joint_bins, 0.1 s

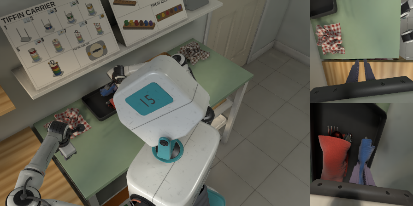R joints 98 49 -116 77 -112 58 -35, 647 -437 825, 44 -29 -85, 84 -20 51, 12. L joints 109 27 -108 97 -86 70 -37, 526 84 902, 25 -7 -97, -93 27 -26, 18. Torso joints 290. Base. Camera -133 433 1942, 34 -58 -74, -86 -51 0

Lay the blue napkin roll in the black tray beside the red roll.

127 128 128 127 127 126 129 20 128 128 128 128 128 128 128 36 128 128 128 128
